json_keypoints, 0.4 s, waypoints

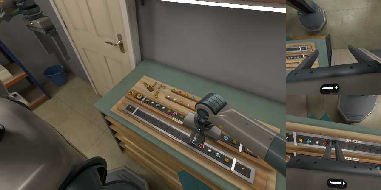R 431 -310 48, 0 0 -100, 8 100 0, 14. L 401 397 334, 0 0 -100, 0 100 0, 128. Base. Camera 118 -285 666, 54 39 -74, 51 -86 -8
{"right": {"points": [431.2, -309.2, 167.9, 430.2, -326.6, 48.0, 432.8, -292.5, 47.9]}, "left": {"points": [401.4, 397.8, 453.8, 401.2, 471.4, 333.6, 401.0, 323.4, 334.1]}, "base": [0.0, 0.0, 0.000]}

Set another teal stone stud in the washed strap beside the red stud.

{"right": {"points": [431.4, -308.9, 169.1, 429.9, -333.9, 49.2, 433.2, -284.8, 49.0]}, "left": {"points": [401.9, 397.7, 453.8, 401.6, 471.2, 333.5, 401.4, 323.2, 334.1]}}
